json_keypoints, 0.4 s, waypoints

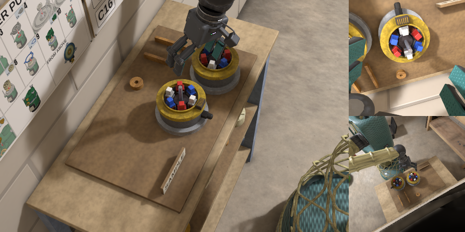R 604 -45 227, 25 8 -96, 67 70 24, 112. Camera 489 718 1105, 13 -56 -82, -99 -15 -5
{"arm": {"points": [573.4, -54.8, 343.0, 559.3, -91.1, 211.8, 647.9, 1.1, 242.7]}}

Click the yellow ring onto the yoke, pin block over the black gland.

{"arm": {"points": [570.4, -55.8, 347.2, 557.3, -91.2, 215.7, 645.7, 0.6, 247.9]}}
